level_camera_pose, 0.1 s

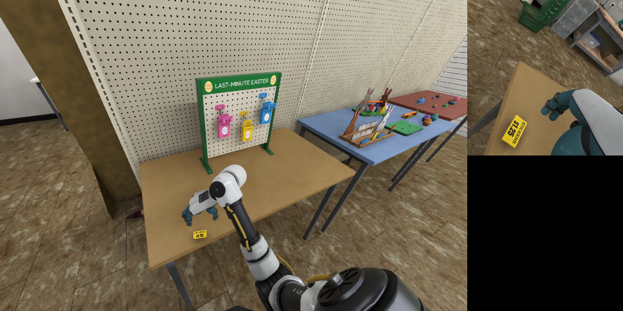R -98 560 355, -3 100 8, -98 -1 -19, 74, tips 15 2 125, 24 92 125, 7 91 125, -10 40 66, -21 39 60. Base. Head -34 34. Camera 1439, 2 60 80, 100 -3 0
R476640339497600508402499481074t500500500i500500500m500500500r500500500l500500500 B500500500 E500500

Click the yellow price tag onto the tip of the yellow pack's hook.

R473644334500600501402500482074l501500500
